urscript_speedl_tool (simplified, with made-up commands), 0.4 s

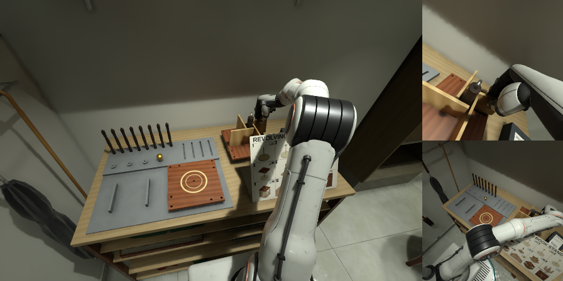R 263 572 792, -7 99 9, -20 -10 98, 1, tips 18 56 176, 30 78 178, 9 79 178, -14 61 80, -31 59 72. Base. Camera 1568, 0 67 74, 100 0 0

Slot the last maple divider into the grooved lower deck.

speedl(in_tool([-0.005, -0.001, 0.014, 0.00, 0.07, 0.01]), a=5)
rq_move(255)
set_thumb([0.002, 0.000, 0.000])
set_index([-0.001, 0.002, 0.003])
set_middle([0.000, 0.000, 0.000])
set_ring([0.000, 0.000, 0.000])
set_little([0.000, 0.000, 0.000])
set_base([0.000, 0.000, 0.000])
